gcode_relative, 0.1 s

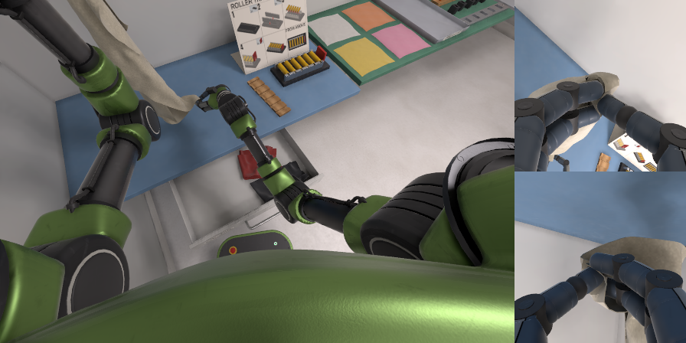R 691 135 960, 46 74 -50, -88 43 -18, 0, tips 0 -5 143, 12 0 144, -12 2 145. L 642 269 1419, 78 28 -56, 60 -60 53, 0, tips 0 6 141, 12 -6 144, -12 -6 144. Base. Head -9 66. Camera 94 -8 1544, 40 -6 -91, -15 -99 0

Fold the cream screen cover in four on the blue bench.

T1 G91 G1 X1.4 Y-6.9 Z8.6 A-1.4 B-0.8 C-0.4 S0.0
T2 G91 G1 X-3.0 Y9.3 Z-7.0 A-0.1 B0.3 C0.0 S0.0
